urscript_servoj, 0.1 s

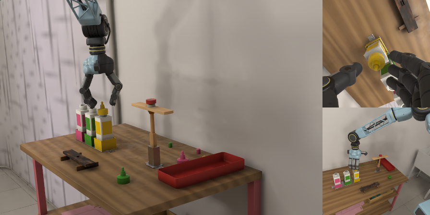R joints -14 51 32 84 -31 54 -99, 703 427 189, 1 -1 -100, -90 44 -1, 50, tips 0 -40 176, 30 33 178, 0 34 178, -30 33 178. Torso joints 582. Camera 165 -1229 516, 42 88 -21, 90 -44 -5
servoj([-0.2452, 0.8872, 0.5510, 1.4658, -0.5410, 0.9404, -1.7328])
rq_move(171)
set_thumb([0.000, -0.040, 0.176])
set_index([0.030, 0.033, 0.178])
set_middle([0.000, 0.034, 0.178])
set_ring([-0.030, 0.033, 0.178])
set_torso([0.582])

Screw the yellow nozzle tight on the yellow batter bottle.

servoj([-0.2102, 0.9040, 0.6088, 1.4678, -0.5957, 0.9552, -1.9607])
rq_move(172)
set_thumb([0.000, -0.039, 0.176])
set_middle([0.000, 0.035, 0.178])
set_ring([-0.030, 0.034, 0.178])
